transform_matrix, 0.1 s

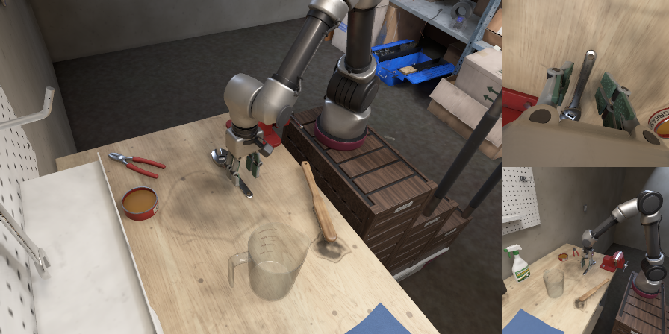R 698 28 961, 0 2 -100, 100 9 0, 51. Camera 1027 619 1681, -36 -60 -72, -89 46 6
matrix: -0.092 0.996 0.001 0.698 0.996 0.092 0.022 0.028 0.022 0.003 -1.000 0.961; gripper: 0.051

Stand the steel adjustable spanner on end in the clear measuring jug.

matrix: -0.091 0.996 0.004 0.698 0.996 0.091 -0.001 0.028 -0.001 0.003 -1.000 0.953
